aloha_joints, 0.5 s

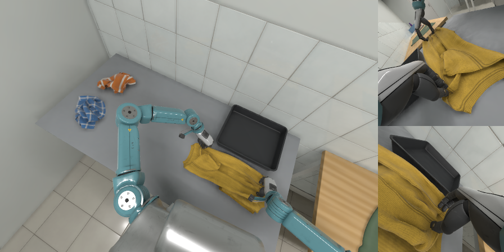R joints 122 43 -115 127 52 -64 87, 517 -136 840, 0 0 -100, 99 17 1, 40, tips 15 22 124, 21 78 125, 4 77 125. L joints 117 55 -118 100 -56 44 127, 525 209 808, 0 0 -100, -20 98 0, 0, tips 15 -38 125, 22 -49 125, 4 -48 124. Torso joints 169. Base. Camera 158 97 1692, 41 25 -88, 63 -77 7
[2.038, 0.959, -2.055, 1.743, -0.969, 0.769, 2.215, 0.00, 0.015, -0.038, 0.125, 0.022, -0.049, 0.125, 0.004, -0.048, 0.124, 2.123, 0.749, -2.012, 2.212, 0.908, -1.118, 1.511, 0.42, 0.015, 0.022, 0.124, 0.021, 0.078, 0.125, 0.004, 0.077, 0.125, 0.169, 0.000, 0.000, 0.000]

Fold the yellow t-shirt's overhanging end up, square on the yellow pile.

[2.038, 0.959, -2.055, 1.743, -0.969, 0.769, 2.215, 0.00, 0.020, -0.077, 0.103, 0.018, -0.023, 0.110, 0.005, -0.038, 0.118, 2.200, 0.795, -1.976, 2.223, 1.049, -1.052, 1.297, 0.50, 0.015, 0.013, 0.124, 0.021, 0.080, 0.125, 0.004, 0.081, 0.125, 0.169, 0.000, 0.000, 0.000]
